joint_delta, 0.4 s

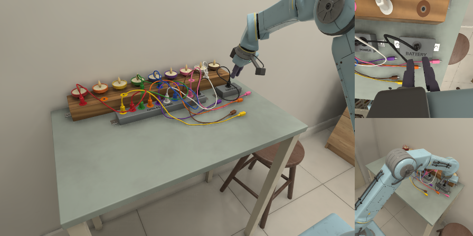R joints 11 38 -6 80 0 57 -55, 678 -134 882, 27 6 -96, 27 -96 1, 16. Torso joints 373. Base. Camera 91 419 1244, 71 -38 -60, -45 -89 2

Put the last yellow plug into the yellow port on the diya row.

R444448472485325648412502 B500500500
